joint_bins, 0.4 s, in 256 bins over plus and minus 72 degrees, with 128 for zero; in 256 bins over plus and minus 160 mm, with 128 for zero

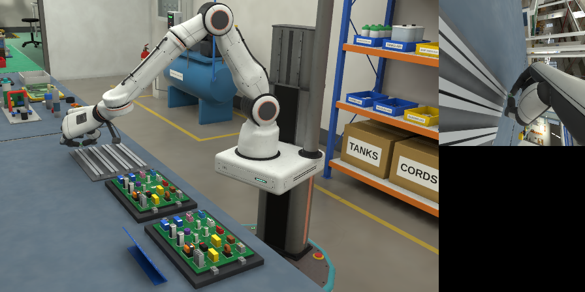R joints 30 24 110 -100 44 49, 509 -467 39, -41 -59 -70, 82 -57 -1, 0, tips 25 52 155, 26 79 157, 9 64 89, -14 61 80, -31 60 72. Torso joints 360. Base. Camera 1355 882 605, -72 -60 -35, -64 76 3

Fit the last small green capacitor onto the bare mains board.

130 131 112 169 142 121 0 128 128 128 128 128 128 128 128 128 128 128 128 128 128 128 128 128 128 128
